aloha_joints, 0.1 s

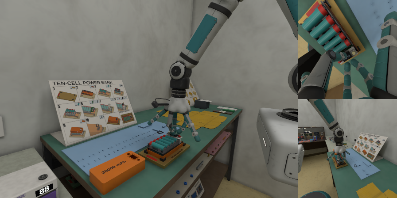R joints 6 15 133 0 31 91, 443 -38 71, 3 0 -100, -13 -99 0, 18, tips 0 -17 146, 113 -37 129, 10 14 146, -10 14 147, -113 -37 129. Torso joints 647. Base. Camera 221 526 305, 53 -83 -16, -84 -54 3
[0.103, 0.263, 2.316, 0.005, 0.536, 1.592, 0.12, 0.000, -0.017, 0.146, 0.113, -0.037, 0.129, 0.010, 0.014, 0.146, -0.010, 0.014, 0.147, -0.113, -0.037, 0.129, 0.647, 0.000, 0.000, 0.000]

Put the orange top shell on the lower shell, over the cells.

[0.102, 0.252, 2.316, 0.005, 0.547, 1.592, 0.12, 0.000, -0.017, 0.146, 0.113, -0.036, 0.129, 0.010, 0.014, 0.146, -0.010, 0.014, 0.147, -0.113, -0.036, 0.129, 0.647, 0.000, 0.000, 0.000]
